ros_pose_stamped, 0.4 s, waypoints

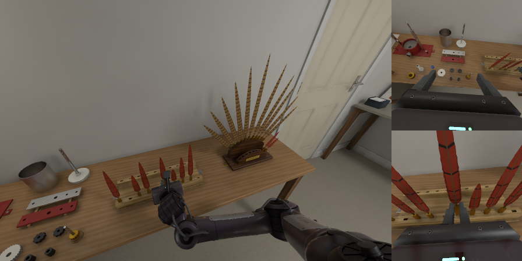R 550 -35 85, 87 0 -50, 0 -100 0, 11. L 387 419 326, 71 0 -70, 0 -100 0, 100. Base. Head -20 35. Camera 136 -28 646, 76 -28 -58, -34 -94 0
right_pose: {position: {x: 0.5504, y: -0.0347, z: 0.0846}, orientation: {x: -0.865, y: 0.001, z: -0.501, w: 0.001}}
right_gripper: {position: 0.0111}
left_pose: {position: {x: 0.3873, y: 0.4191, z: 0.3263}, orientation: {x: 0.923, y: 0.002, z: 0.384, w: 0.001}}
left_gripper: {position: 0.1003}
base: {forward: 0.0000, left: 0.0000, turn_left: 0.000}
head: {pan: -0.348, tilt: 0.617}

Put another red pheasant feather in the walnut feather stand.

right_pose: {position: {x: 0.5150, y: -0.0555, z: 0.1106}, orientation: {x: -0.865, y: 0.002, z: -0.502, w: 0.006}}
right_gripper: {position: 0.0071}
left_pose: {position: {x: 0.3872, y: 0.4193, z: 0.3260}, orientation: {x: 0.923, y: 0.002, z: 0.384, w: 0.001}}
